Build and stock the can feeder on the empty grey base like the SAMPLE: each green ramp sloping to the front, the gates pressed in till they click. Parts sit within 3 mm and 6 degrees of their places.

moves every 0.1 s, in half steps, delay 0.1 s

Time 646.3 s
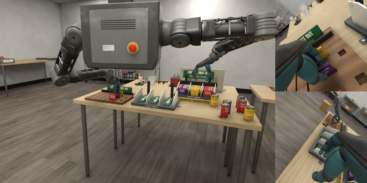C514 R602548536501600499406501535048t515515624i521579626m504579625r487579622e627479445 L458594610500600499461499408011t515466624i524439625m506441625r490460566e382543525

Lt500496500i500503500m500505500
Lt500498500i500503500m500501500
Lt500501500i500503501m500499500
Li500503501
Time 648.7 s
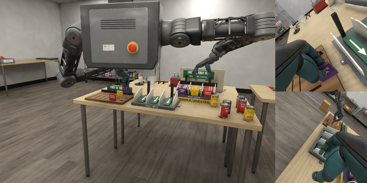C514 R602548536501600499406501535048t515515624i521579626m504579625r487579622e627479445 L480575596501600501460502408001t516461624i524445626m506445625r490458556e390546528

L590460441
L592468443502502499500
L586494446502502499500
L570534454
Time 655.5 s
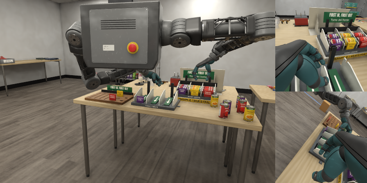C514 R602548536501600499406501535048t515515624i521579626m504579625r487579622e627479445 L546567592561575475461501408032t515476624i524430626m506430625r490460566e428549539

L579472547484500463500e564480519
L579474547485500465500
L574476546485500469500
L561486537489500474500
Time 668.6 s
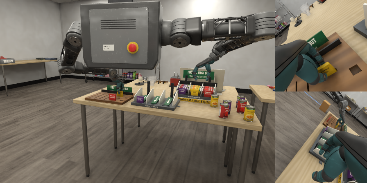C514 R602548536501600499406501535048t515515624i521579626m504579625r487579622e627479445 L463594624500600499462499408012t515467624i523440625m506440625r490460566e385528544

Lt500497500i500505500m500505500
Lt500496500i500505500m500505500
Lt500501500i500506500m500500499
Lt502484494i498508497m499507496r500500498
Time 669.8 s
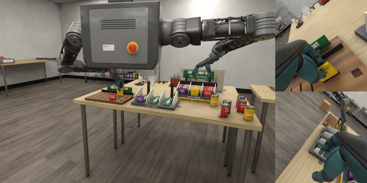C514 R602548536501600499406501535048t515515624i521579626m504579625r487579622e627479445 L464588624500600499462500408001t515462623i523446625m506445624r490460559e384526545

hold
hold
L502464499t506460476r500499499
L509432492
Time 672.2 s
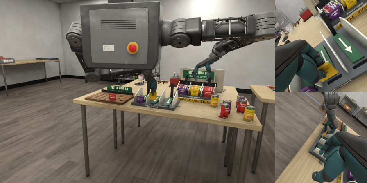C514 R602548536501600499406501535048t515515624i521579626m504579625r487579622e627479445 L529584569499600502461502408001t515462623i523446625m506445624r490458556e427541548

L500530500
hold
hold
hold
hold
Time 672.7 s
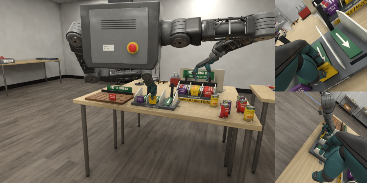C514 R602548536501600499406501535048t515515624i521579626m504579625r487579622e627479445 L528589569500600502461502408001t515462623i523446625m506445624r490458556e427543546

hold
L500502500
L500504500
L500508500
L500510500
L500512500
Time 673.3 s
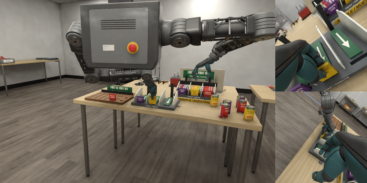C514 R602548536501600499406501535048t515515624i521579626m504579625r487579622e627479445 L528590569500600502461502408001t515462623i523446625m506445624r490458556e427543546

L500512500
L500512500
L500512500
L500514500
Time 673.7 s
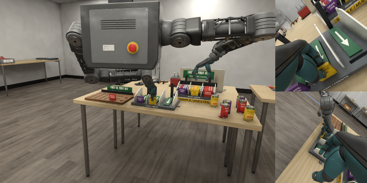C514 R602548536501600499406501535048t515515624i521579626m504579625r487579622e627479445 L528592569500600502461502408001t515462623i523446625m506445624r490458556e427544545

L500514500
L499516498
L499518498
L499522498
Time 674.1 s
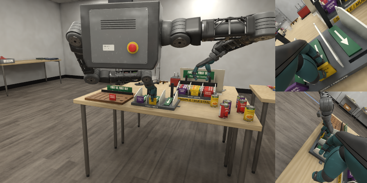C514 R602548536501600499406501535048t515515624i521579626m504579625r487579622e627479445 L529594569500600503461502408001t514462623i523446625m506446624r490458556e427544545

L499526498t507459475r500499499
L499532498
L499500498500500500500
hold
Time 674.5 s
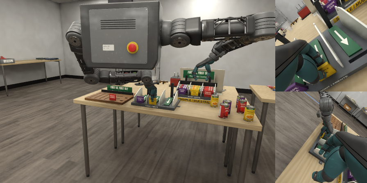C514 R602548536501600499406501535048t515515624i521579626m504579625r487579622e627479445 L529594570501600503461503408001t514463623i523447624m506447623r490457556e427544544

hold
hold
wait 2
L499498498
L499496498
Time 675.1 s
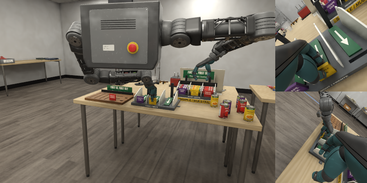C514 R602548536501600499406501535048t515515624i521579626m504579625r487579622e627479445 L529594569500600503461503408001t515462623i523446625m506446624r490457555e426544544

hold
hold
L499500498
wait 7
Lt504470485i497516493m499515492
Lt501491497i499505498m500505498
Lt500501500i500499500m499499500
Lt499503500i500497500m498497500
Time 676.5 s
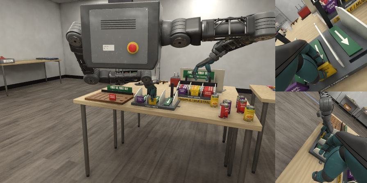C514 R602548536501600499406501535048t515515624i521579626m504579625r487579622e627479445 L528593569500600503461503408003t515463624i523445625m507445624r490457555e426544544

Lt500505500i500495500m500495500r500500501
Lt500507500i500492500m500492500r500502505
Lm500492501r500503506
L501500502t500502501m500496501r500502507
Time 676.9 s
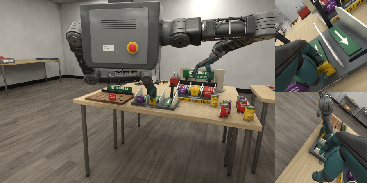C514 R602548536501600499406501535048t515515624i521579626m504579625r487579622e627479445 L528594569500600503461503408017t515470624i523438625m506438624r490458559e426544544

L501492502t500507500i501493500m500493500r500501505
L502460503t500507500i501493500m500494500r500500504
L508432505497500495500m500495500
L518434514492500484500i500498500
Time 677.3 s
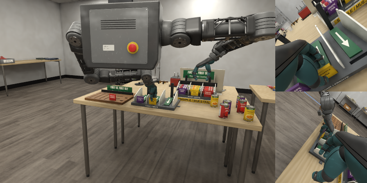C514 R602548536501600499406501535048t515515624i521579626m504579625r487579622e627479445 L529587570502600502461503408033t515477624i524429625m506430625r490460565e426543546

L528456522486500474500
L535468525483500466500
L536470527484500463500e489498502
L537470529485500465500
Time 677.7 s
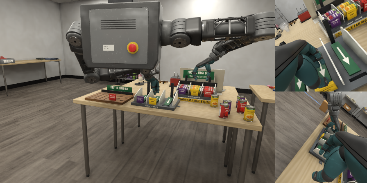C514 R602548536501600499406501535048t515515624i521579626m504579625r487579622e627479445 L535579573519598493461501408034t515478624i524429625m506429625r490460566e425543546

L537470533485500465500
L541468536485500465500
L543470539485500465500
L545470542485502465500
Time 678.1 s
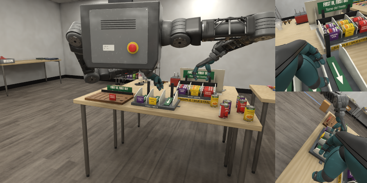C514 R602548536501600499406501535048t515515624i521579626m504579625r487579622e627479445 L544573579542589483462501408034t515478624i524429625m506429625r490460566e425543546

L546472547484502463500
L546472551482500464500
L548472555483500466500
L550472558485500465500
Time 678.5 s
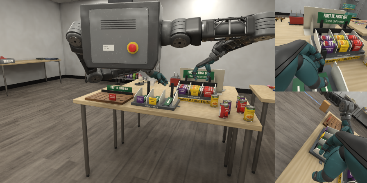C514 R602548536501600499406501535048t515515624i521579626m504579625r487579622e627479445 L554567589562574473461499408034t515478624i524429625m506429625r490460566e429542547

L552472560485500465500
L549474556486500466500
L545480552486498471500
L531500538492498479500e536482508
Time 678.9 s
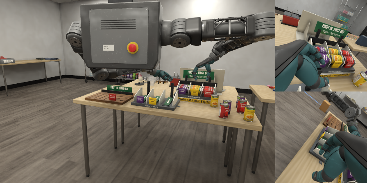C514 R602548536501600499406501535048t515515624i521579626m504579625r487579622e627479445 L565561600577555466460499408034t515478624i524429625m506429625r490460566e438539549

L517518520495498489500
hold
L502508499
hold
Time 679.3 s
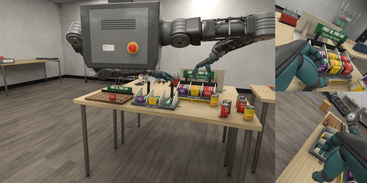C514 R602548536501600499406501535048t515515624i521579626m504579625r487579622e627479445 L568562604581548465461499408034t515478624i524429625m506429625r490460566e443537550

L500502500
hold
L500510500
L500526500
L500540500
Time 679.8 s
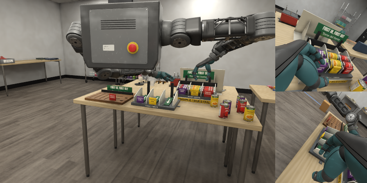C514 R602548536501600499406501535048t515515624i521579626m504579625r487579622e627479445 L568564604581548465461499408034t515478624i524429625m506429625r490460566e443537549

L500544500
L500542500
L500542500
L500532500499500498500
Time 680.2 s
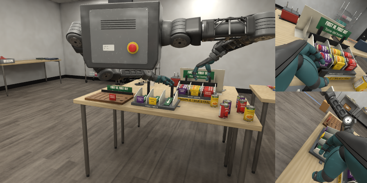C514 R602548536501600499406501535048t515515624i521579626m504579625r487579622e627479445 L568572604581548465461499408034t515478624i524429625m506429625r490460566e446538547

hold
hold
Lt500499500i500501500m500501500
Lt500496500i500505500m500505500
hold
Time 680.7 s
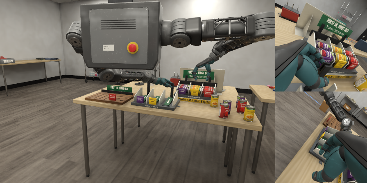C514 R602548536501600499406501535048t515515624i521579626m504579625r487579622e627479445 L568575604581547465461499408033t515477624i524430625m506430625r490460566e447539546

Lt500496500i500505500m500505500
Lt500497500i500503500m500503500
Lt500497500i500502500
Lt500501500
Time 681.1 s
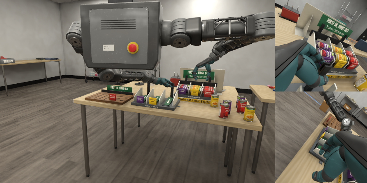C514 R602548536501600499406501535048t515515624i521579626m504579625r487579622e627479445 L568575603581547465461499408022t515472624i524436625m506436625r490460566e447539546

Lt501492498i499505499m500504498r500500499
Lt500500501i499500500m501500500r500500501
Lt501492498i499504499m500504499r500500499
Lt500503501i501498501m500498501r500500501
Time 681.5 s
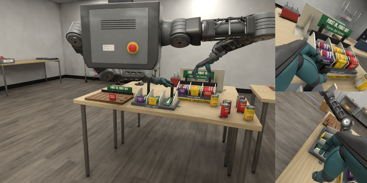C514 R602548536501600499406501535048t515515624i521579626m504579625r487579622e627479445 L568575604581547465461499408017t515470624i523438625m507437624r490460566e447539546

Lt500501501
Lt499503501
Li500499500
hold
Lt500499500
Lt500501500i500499500m500499500
Lt500504500i500496500m500496500
Li500496500
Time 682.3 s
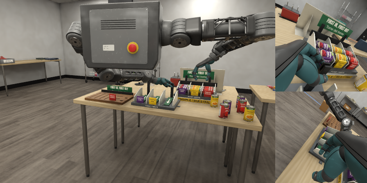C514 R602548536501600499406501535048t515515624i521579626m504579625r487579622e627479445 L568575604581547465461499408020t515471624i524436626m506436625r490460566e447539546

hold
hold
hold
L500466500
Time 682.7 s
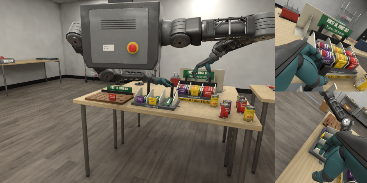C514 R602548536501600499406501535048t515515624i521579626m504579625r487579622e627479445 L568575603581547465461499408028t515474624i524432626m506432625r490460566e447539546

L497436502t500503500i500497500m500496500
L474426514501500497500
L447448524499500494500
L419470532497500492500i500499500e431502510
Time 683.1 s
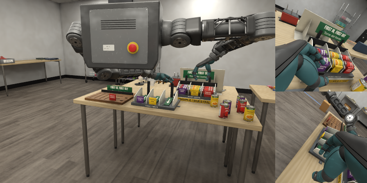C514 R602548536501600499406501535048t515515624i521579626m504579625r487579622e627479445 L564563606582545465461499408033t515477624i524429626m506428625r490460566e440538549

L406486538496500490500e429506504
L397492543495500489500
L399494542495502489500
L401492541495502489500
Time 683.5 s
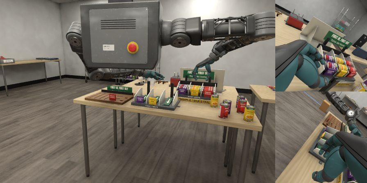C514 R602548536501600499406501535048t515515624i521579626m504579625r487579622e627479445 L547561613584540464461499408034t514477624i524429626m506428625r490460566e429539550

L401496541496500490500
L408496538496500490500
L421500533497500492500
L450512522499500494500
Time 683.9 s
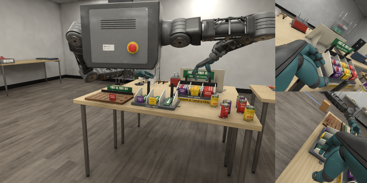C514 R602548536501600499406501535048t515515624i521579626m504579625r487579622e627479445 L528559621587533463460500408034t514477624i524429626m506428625r490460566e420541547

L474524511
L494520501499500498500
hold
hold
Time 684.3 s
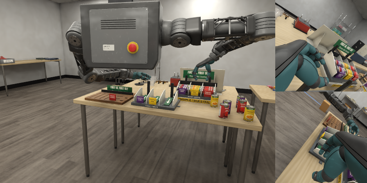C514 R602548536501600499406501535048t515515624i521579626m504579625r487579622e627479445 L523563623587531463461500408034t514477624i524429626m506428625r490460566e419543545

hold
L500516500
L500534500
L500546500
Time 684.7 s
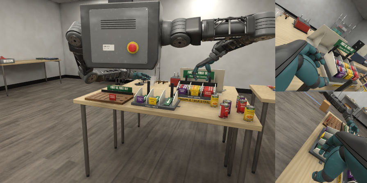C514 R602548536501600499406501535048t515515624i521579626m504579625r487579622e627479445 L523565623587531463461500408034t515477624i524429626m506428625r490460566e419543545

L501542502
L501542502
L500538500
L499526498
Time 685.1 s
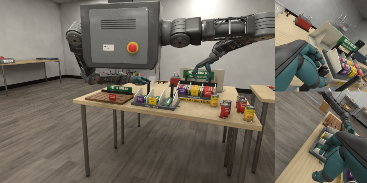C514 R602548536501600499406501535048t515515624i521579626m504579625r487579622e627479445 L523573623587531463461500408034t514477624i524429626m506428625r490460566e424545544

hold
hold
Lt500495500i500506500m500505500
hold
Lt500495500i500506500m500505500
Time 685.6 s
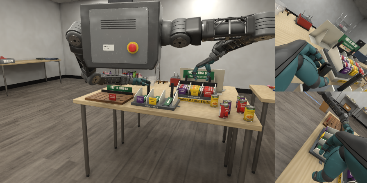C514 R602548536501600499406501535048t515515624i521579626m504579625r487579622e627479445 L523575623587531463461500408032t515476624i524430626m506429625r490460566e425545543

Lt501500500i500502500m500501500
Lt501491498i499506499m500504499r500500498
Lt500498500i500501500m500503500r500500499
Lt501492498i499505499m500504499r500500499
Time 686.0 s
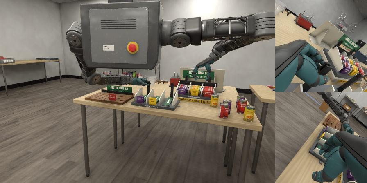C514 R602548536501600499406501535048t515515624i521579626m504579625r487579622e627479445 L523575623587531463461500408017t515469624i523438625m506435625r490460565e425545543

Lt501491498i499504499m500505499r500500497
Lt500493498i499505499m500503499
Lt500497499i500504499r500500497
Lt500499500i500503499m499500500r500500497
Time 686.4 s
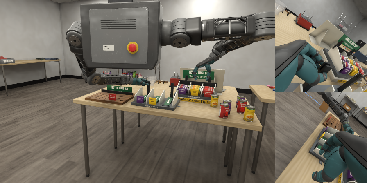C514 R602548536501600499406501535048t515515624i521579626m504579625r487579622e627479445 L523575623587531463461500408013t516466623i523439625m507438624r490460563e425545543

Lt500499500i500502499
Lt500499500i500501500m500499500
Lt500499500m501500500r500500501
Lt500501500i500499500m501499500
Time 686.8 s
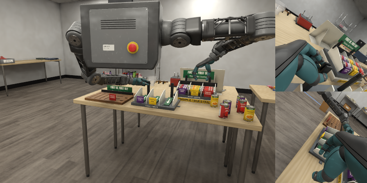C514 R602548536501600499406501535048t515515624i521579626m504579625r487579622e627479445 L523575623587531463461500408014t515468624i523439625m506438624r490460560e425545543

Lt500503500i500497500m500497500
Lt500504500i500496500m500496500r500500501
Li500494500r500500501
Lt500503500m500498500r500500503
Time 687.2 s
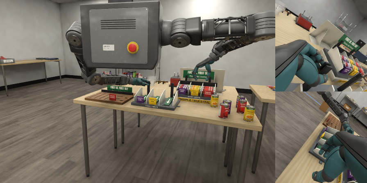C514 R602548536501600499406501535048t515515624i521579626m504579625r487579622e627479445 L523575623587531463461500408021t515471624i524435625m506434624r490460562e425545543

Lt500503500m500498501r500500503
Lr500500503
hold
hold
L501466502r500500501e479492508
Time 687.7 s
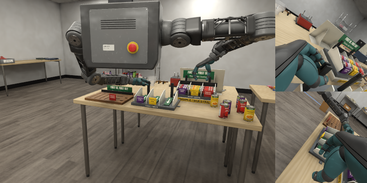C514 R602548536501600499406501535048t515515624i521579626m504579625r487579622e627479445 L523575623587531463461500408027t515474624i524432625m507432625r490460565e425545543

L497436499501500502500
L474434493504500510500t501492499i500504499m500505499r500500499
L448464481506500517500t500498501i500503500m500502500r500501500
L423496468510500524500t501490498i499506499m499506498r500500499
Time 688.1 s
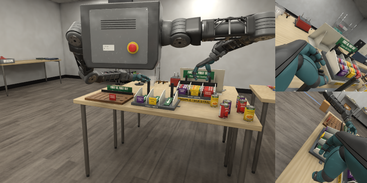C514 R602548536501600499406501535048t515515624i521579626m504579625r487579622e627479445 L521566623587533463461500408025t515473624i524433625m507433625r490460566e418543545

L410514462514500529500t499502500i500499500m499500500r500500501
L405524461513500532500t499503501i500499501m500499501
L406526462513502532500i501498501
L406526462513502532500e407462476
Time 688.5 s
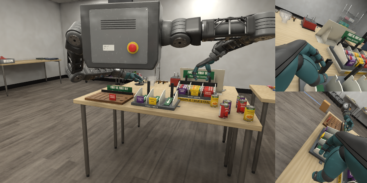C514 R602548536501600499406501535048t515515624i521579626m504579625r487579622e627479445 L502569615577555468462500408021t515471624i523434626m506435625r490460566e393539540

L406526462514502534500
L405526461514500534500
L405528461513500532500
L406528460513500532500
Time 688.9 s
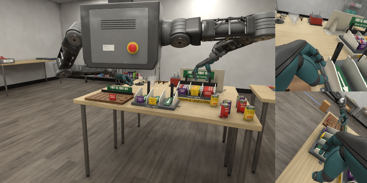C514 R602548536501600499406501535048t515515624i521579626m504579625r487579622e627479445 L485574609564572473461500408022t515472625i524435626m506435626r490460566e380532536

L407528461511500533500
L408526463512500535500
L411528464513502532500
L420524467511502529500
